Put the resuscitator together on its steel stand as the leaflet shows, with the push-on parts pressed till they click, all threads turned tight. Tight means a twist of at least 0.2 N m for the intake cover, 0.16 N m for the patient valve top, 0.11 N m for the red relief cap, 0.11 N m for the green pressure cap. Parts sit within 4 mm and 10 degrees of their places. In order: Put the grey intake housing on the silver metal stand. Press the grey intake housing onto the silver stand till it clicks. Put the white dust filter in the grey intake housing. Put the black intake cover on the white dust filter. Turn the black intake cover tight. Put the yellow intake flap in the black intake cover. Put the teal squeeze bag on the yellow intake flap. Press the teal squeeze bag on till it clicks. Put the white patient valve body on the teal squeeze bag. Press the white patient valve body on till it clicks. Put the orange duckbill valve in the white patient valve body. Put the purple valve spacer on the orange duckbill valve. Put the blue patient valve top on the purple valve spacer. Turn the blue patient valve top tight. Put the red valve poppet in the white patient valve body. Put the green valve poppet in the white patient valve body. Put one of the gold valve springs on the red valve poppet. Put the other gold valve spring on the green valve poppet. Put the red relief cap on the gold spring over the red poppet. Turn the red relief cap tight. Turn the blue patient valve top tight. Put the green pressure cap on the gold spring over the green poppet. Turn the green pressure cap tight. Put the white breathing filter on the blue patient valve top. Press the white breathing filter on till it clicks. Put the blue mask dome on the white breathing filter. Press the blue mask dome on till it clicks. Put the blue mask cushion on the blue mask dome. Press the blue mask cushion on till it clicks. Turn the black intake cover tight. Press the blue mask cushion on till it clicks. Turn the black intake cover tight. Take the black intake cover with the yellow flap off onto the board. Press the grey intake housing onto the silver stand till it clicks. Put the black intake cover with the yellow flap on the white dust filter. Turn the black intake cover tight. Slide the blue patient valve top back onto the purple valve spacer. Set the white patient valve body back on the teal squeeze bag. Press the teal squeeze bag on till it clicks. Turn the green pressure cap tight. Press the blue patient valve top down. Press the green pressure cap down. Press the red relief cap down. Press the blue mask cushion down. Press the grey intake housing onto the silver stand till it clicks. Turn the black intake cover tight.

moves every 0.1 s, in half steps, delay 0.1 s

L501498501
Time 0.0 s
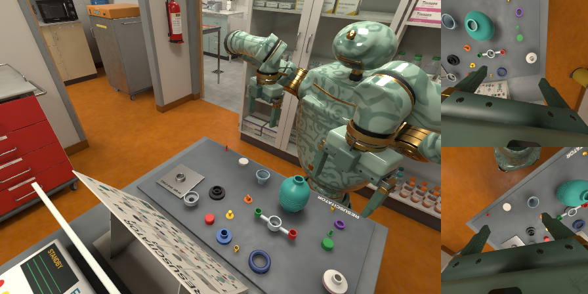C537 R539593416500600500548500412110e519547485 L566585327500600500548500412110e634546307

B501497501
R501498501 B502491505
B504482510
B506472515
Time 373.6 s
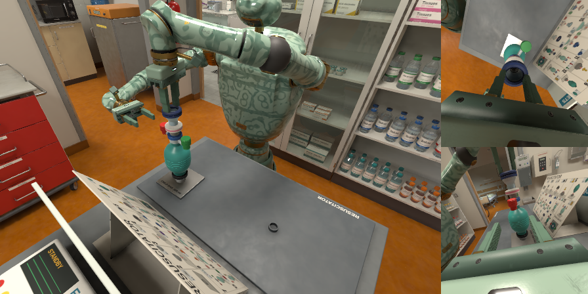C537 R437603423576502435435500424060e422593525 L468573397500600500457500410037e538537401

L501504501
L501502501
hold
hold
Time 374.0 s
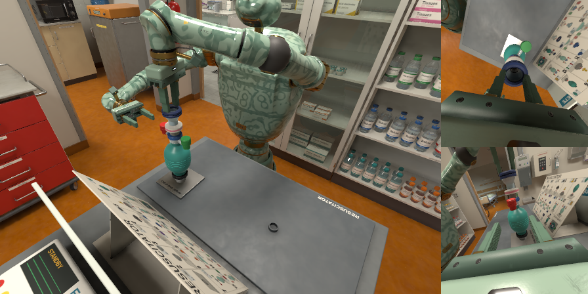C537 R437603423576502435435501424060e422593525 L468573397500600500457500410037e538536402

R509512495501502501516 L501500501500500500540
R517528489504504504500 L503498500500500500540
R530546480508506509500 L501486499500500500539
R540560473511508512500 L507472499
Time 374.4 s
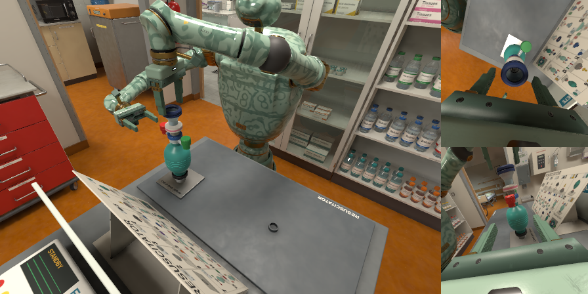C537 R440608421575506434434501425076e422594525 L468572397500600500457500410090e538536402

R549574467514510515500 L528468498
R555582462515512516500 L554474493
R559580455515512516500 L577484488
R559580452515512516500 L591494486
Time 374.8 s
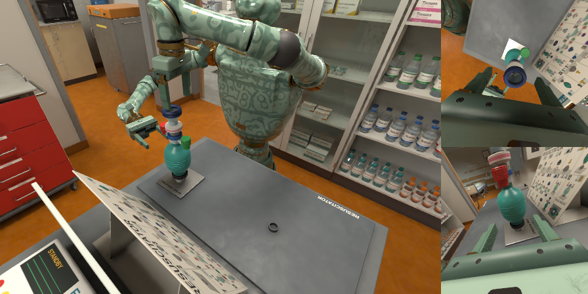C537 R451624413568520430428501430076e425599521 L477567396500600500457500410090e547532396

R557572452514510515500 L594498486
R554562452512508513500 L588500488
R548548455508506509500 L575500489500502500500
R541534462 L561500492
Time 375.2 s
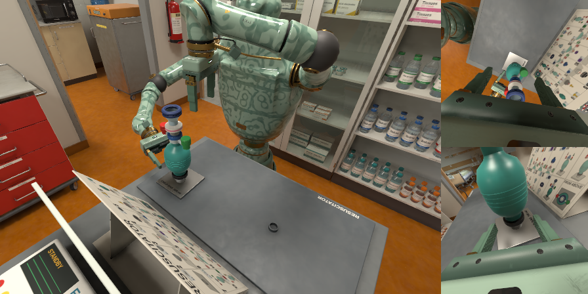C537 R462637403562531428424500435076e428602512 L495567393499600499457499410090e565531387

R531522471 L544500494
R519512479 L530500497
R509506489 L516500499
hold
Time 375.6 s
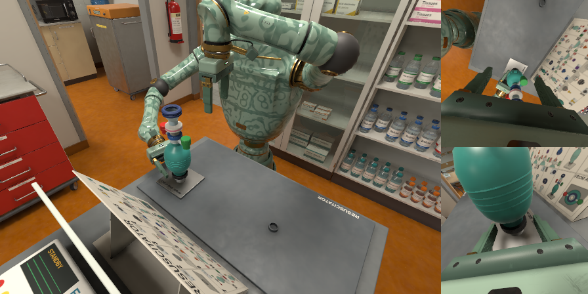C537 R466641398562532428424500435076e431604507 L502567392500600500457499410090e572531385

hold
hold
hold
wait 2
R509502497500500500492e500494494
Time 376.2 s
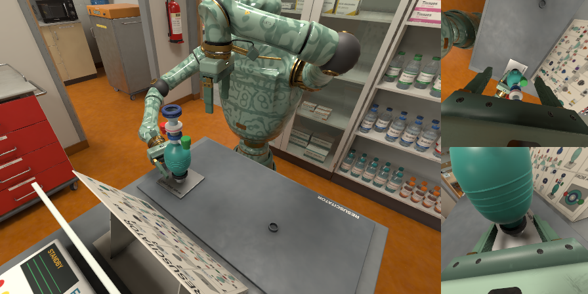C537 R466641398562532428424500435076e431604507 L502567392500600500457500410090e572531385

R516504491
R519506485
R520506484
R516506485
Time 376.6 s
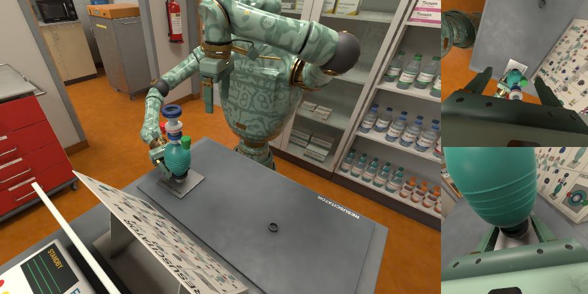C537 R469642395562532428424500435068e432604504 L502567392500600500457500410090e572531385

R512504489
R506502495
hold
hold
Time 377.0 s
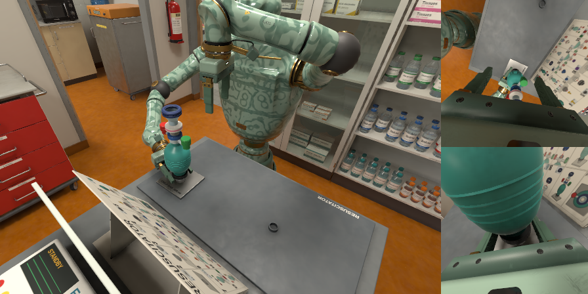C537 R471643393562532428424500435068e433605502 L502567392500600500457500410090e572531385

hold
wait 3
R501500501500500500497
R501500501500500500496
hold
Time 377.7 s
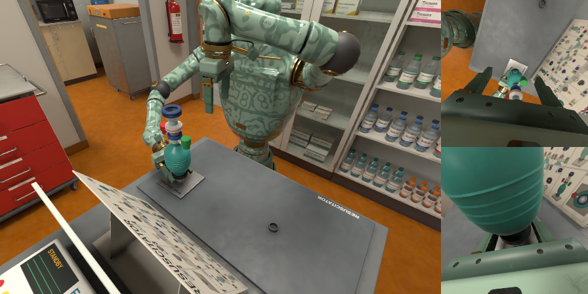C537 R471643393562532428424500435064e433605502 L502567392500600500457500410090e572531385

R500498500500500500497
hold
R500498500500500500497
hold
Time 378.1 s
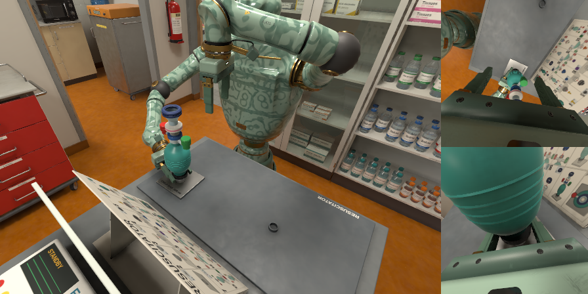C537 R471643393562532428424500435058e433605502 L502567392500600500457500410090e572531385

R501498501500500500497
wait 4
R501498501500500500496
R501496501500500500509
hold
R500494500
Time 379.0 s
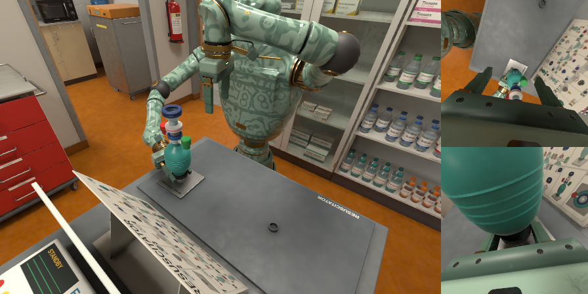C537 R471643393561532428424500435057e433605502 L502568392500600500457500410090e572531385

hold
hold
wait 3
R501498501500500500490
hold
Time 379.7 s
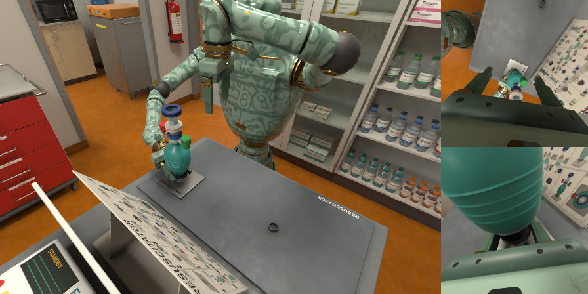C537 R471642393561532428424500435057e433604502 L502568392500600500457500410090e572531385

hold
R501496501
R501494501500498500500
R501492501500494500500
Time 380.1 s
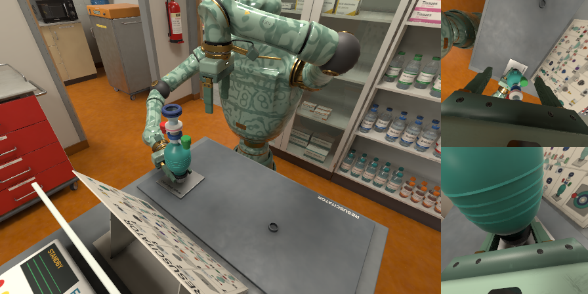C537 R471642393562532428424500435057e433604502 L502568392500600500457500410090e572531385

R501492501499488499500
R503492503499486499500
R503492503500488500500
R501492504500488500500
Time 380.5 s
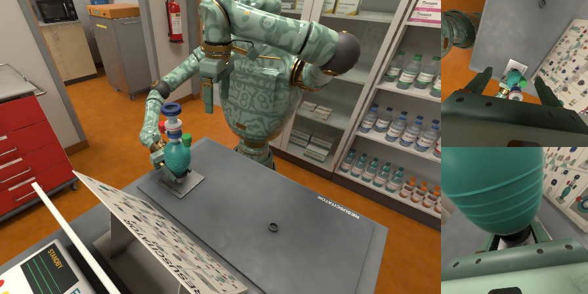C537 R471641393568532434430500429057e433604500 L502568392500600500457500410090e572531385

hold
R501494501
hold
hold
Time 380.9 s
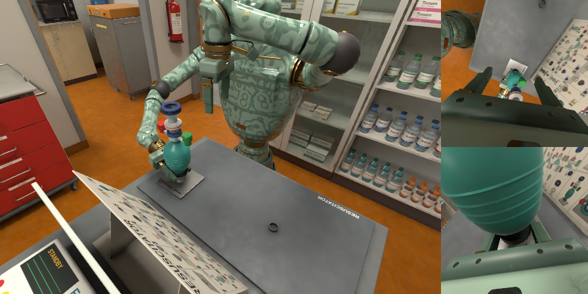C537 R472640394570532436433500426057e434603498 L502568392500600500457500410090e572531385

hold
R500502500
R500508500
R501508501
R501506501
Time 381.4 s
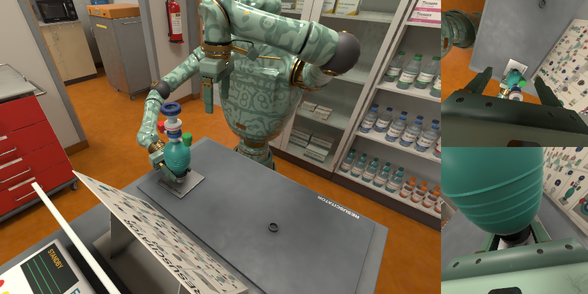C537 R472642394570532436433501426057e434604498 L502568392500600500457500410090e572531385

R499504501
R499504501
hold
R501500501
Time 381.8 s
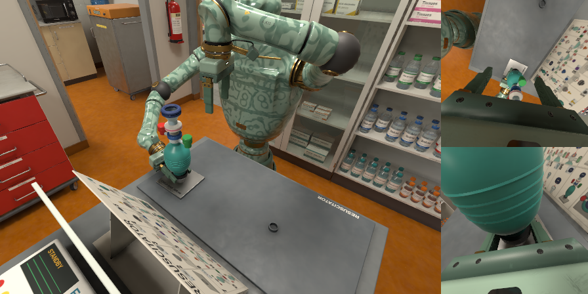C537 R472643394570532436433500426057e435604498 L502567392500600500457500410090e572531385

hold
hold
R501502501
R501504499501500501500
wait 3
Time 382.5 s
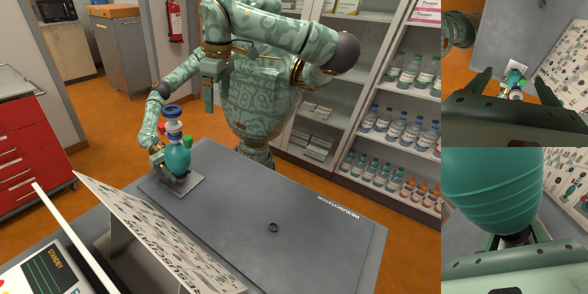C537 R472643394570532436433500426057e435604498 L502567392500600500457500410090e572531385

R500506500
hold
R501508499
hold
hold
hold
R501508501
hold
hold
hold
R501510501
hold
R500510503
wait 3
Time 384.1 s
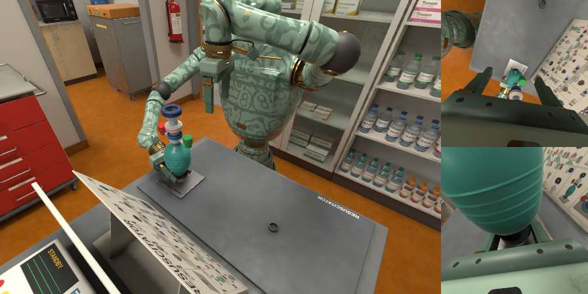C537 R472643394570532436433500426057e435604498 L502567392500600500457500410090e572531385

hold
R501512501
hold
hold
R500514503501500501500
hold
hold
hold
R501516501
hold
R501518501
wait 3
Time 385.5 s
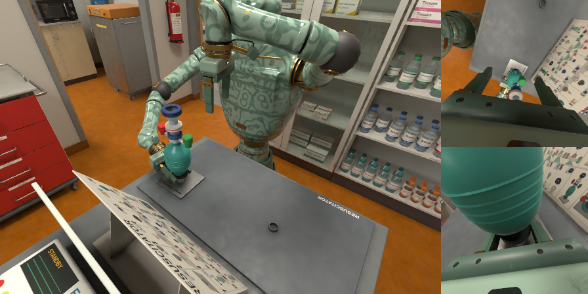C537 R472643394570531436433500426057e435605498 L502567392500600500457499410090e572531385

R500518500504500502500
hold
R500518500503500503500
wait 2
R499520501
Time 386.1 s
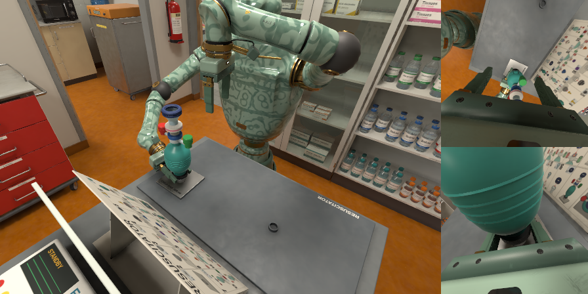C537 R472643394570532436433500426057e435604498 L502567392500600500457499410090e572531385

hold
hold
R500522500
hold
R501522501
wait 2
R501522501
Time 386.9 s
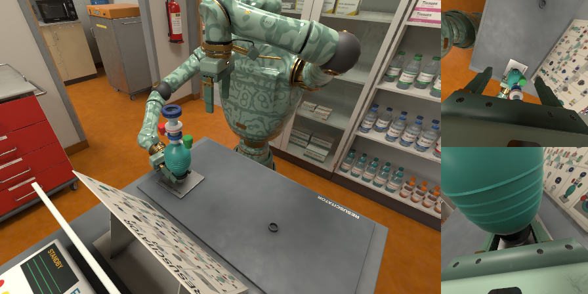C537 R472643394570532436433500426057e435604498 L502567392500600499457499410090e572531385

R501524501
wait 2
R501522501
R501520501
R501516501
R501514501
R501510501501500501500
R501506501
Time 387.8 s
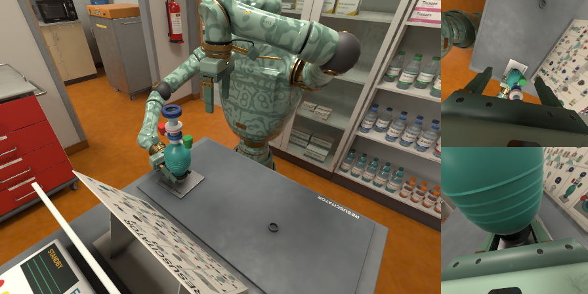C537 R472643393570532436433500426057e435604498 L502567392500600500457500410090e572531385

R501504501
R501502501
R501500501500500500500
hold
hold
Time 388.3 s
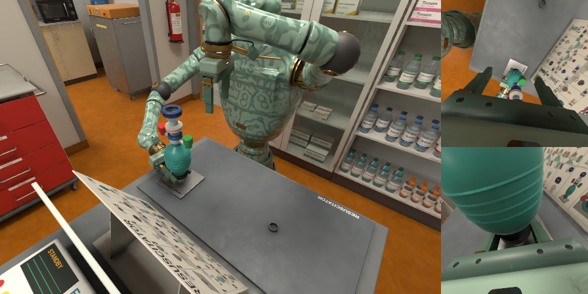C537 R472643393570532436432500426057e435604498 L502567392500600500457500410090e572531385

R501500501500500500509
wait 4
R501498501500500500509
R501496501
R501494501
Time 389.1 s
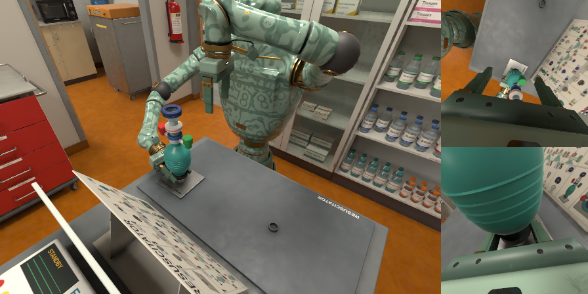C537 R472643394570532436432500426057e435604498 L502567392500600500457500410090e572531385

hold
hold
hold
R500496500500500500490
hold
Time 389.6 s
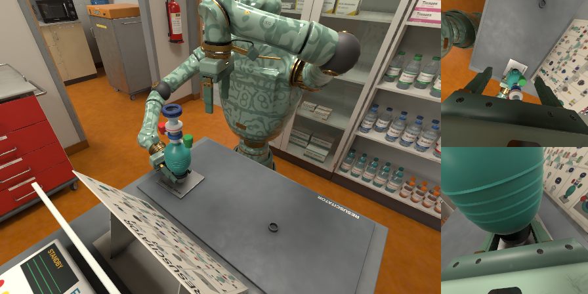C537 R472643394570532436432500426057e434604498 L502567392500600500457500410090e572531385

hold
hold
R500494503
R500490503
R500486503
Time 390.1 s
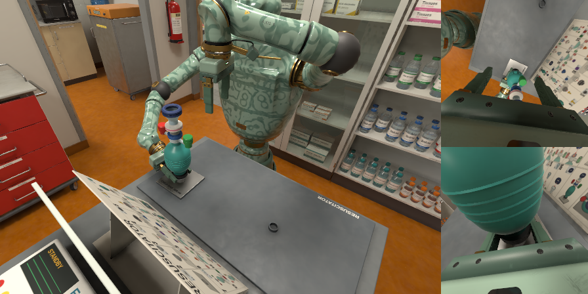C537 R472642394570532436432500426057e434604498 L502567392500600500457500410090e572531385

R501482501
R501480501
R501478501
R501482501
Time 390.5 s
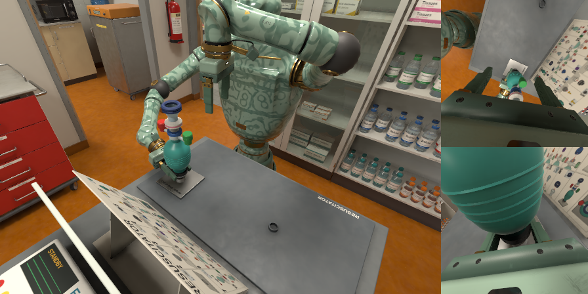C537 R472639394570532436432500426057e433602499 L502567392500600500457500410090e572531385

R501484501
hold
hold
hold
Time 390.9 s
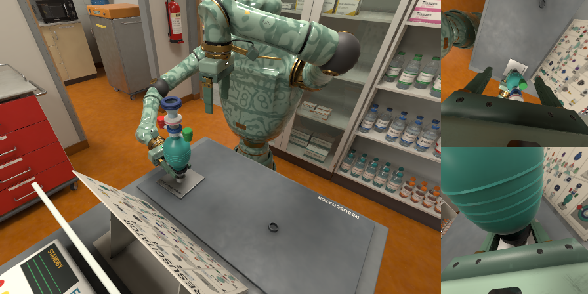C537 R472637394570532436432500426057e432601499 L502568392500600500457500410090e572531385

R499488501
R500480503
R501478501
R501482501
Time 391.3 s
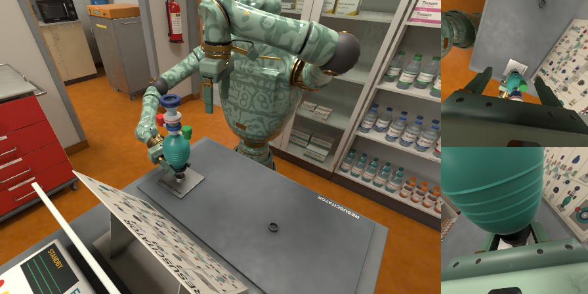C537 R472634394570532436432500426057e431600499 L502567392500600500457500410090e572531385

R501488501
R501494501
R501504501
R501512501
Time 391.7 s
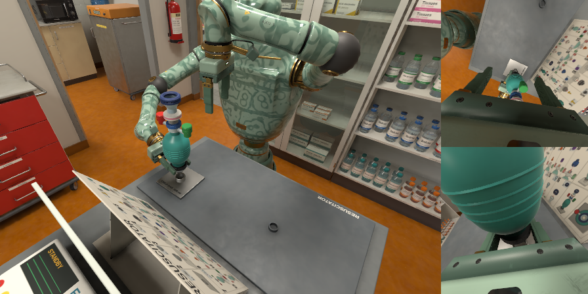C537 R472633394570532436432500426057e431599500 L502568392500600500457500410090e572531385

R501518501
R500518500
R500514500
R500510500
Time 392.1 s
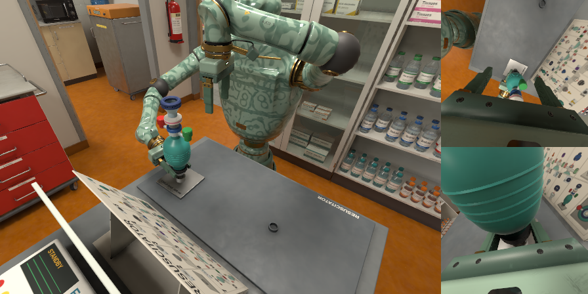C537 R472637394570532436432500426057e432601499 L502568392500600500457500410090e572531385

hold
hold
hold
R501500501499500499500
R501504501
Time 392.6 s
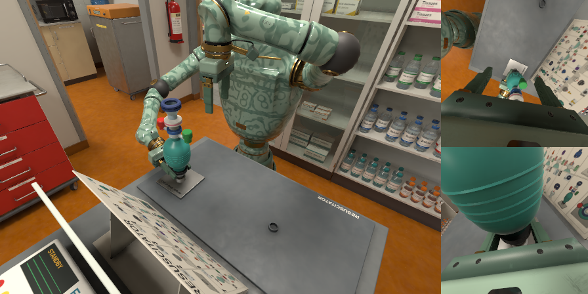C537 R472638394570532436432500426057e433602499 L502568392500600500457500410090e572531385

R501508501
R501508501
R501508501
R501508501
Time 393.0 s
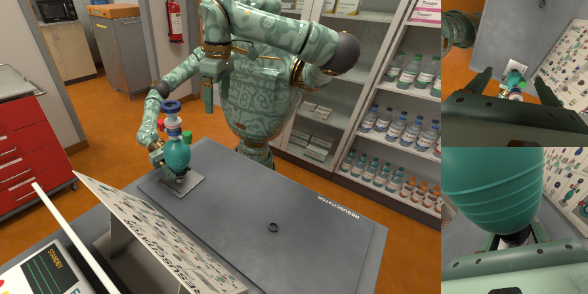C537 R472640394570531436432500426057e434604499 L502568392500600500457500410090e572531385

R501508501
R500506500
R499504501
R500504503
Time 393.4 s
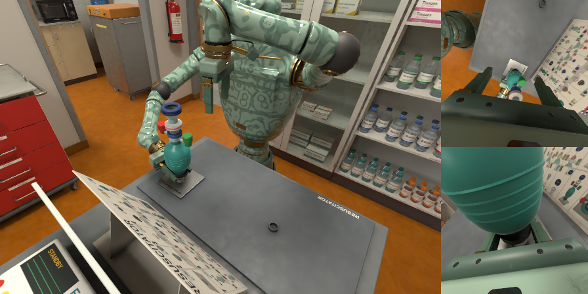C537 R472642394570531436433500426057e435604498 L502568392500600500457500410090e572531385

hold
hold
hold
R501496501
R503496503
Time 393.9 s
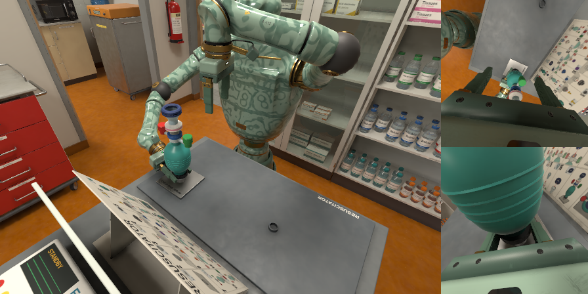C537 R472643394570531436432500426057e435605498 L502568392500600500457500410090e572531385

hold
hold
R503498500
R501498499
hold
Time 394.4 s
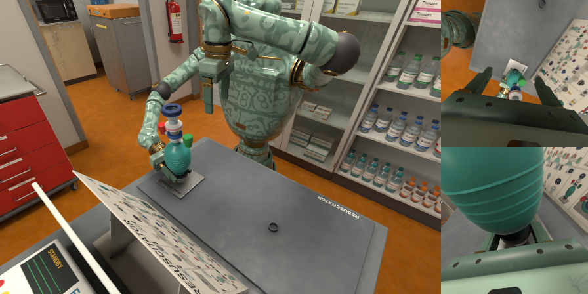C537 R472643394570532436432500426057e435605498 L502568392500600500457500410090e572531385

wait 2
R499496501
R497496500
hold
R499498501
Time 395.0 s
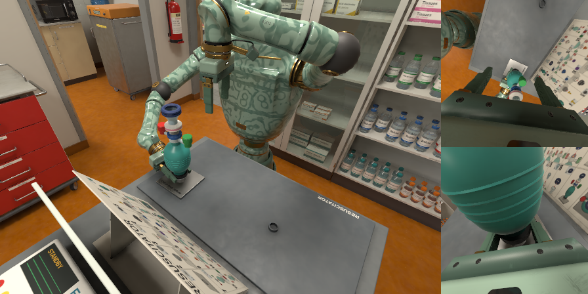C537 R472643393570531436433500426057e435605498 L502567392500600500457500410090e572531385

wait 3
R500498503
hold
R501498504
hold
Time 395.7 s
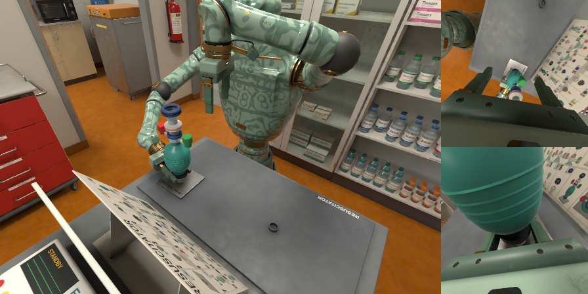C537 R472643394570531436432500426057e435605498 L502568392500600500457500410090e572531385

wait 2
R501498501
R500500500
R500500500
R501500501499500501500
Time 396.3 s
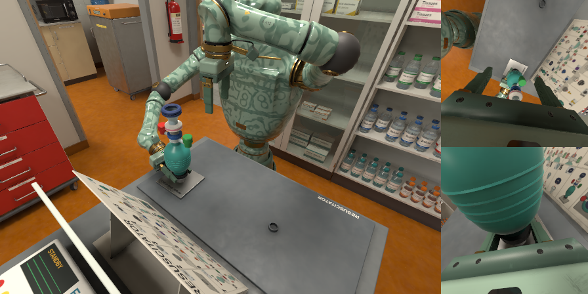C537 R472643394570531436432500426057e435605498 L502568392500600500457500410090e572531385

R501498501
hold
hold
R501500501
hold
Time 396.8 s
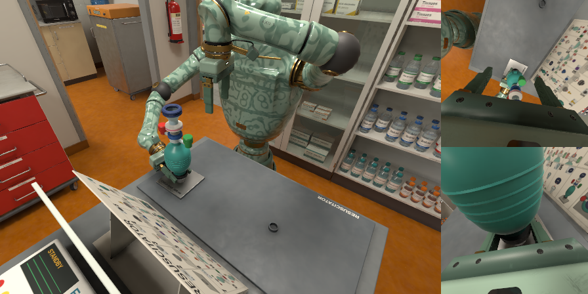C537 R472643394570531436432499426057e435605498 L502568392500600500457500410090e572531385

R501502501501500501500
R501504501
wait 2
R500506500
R500508500
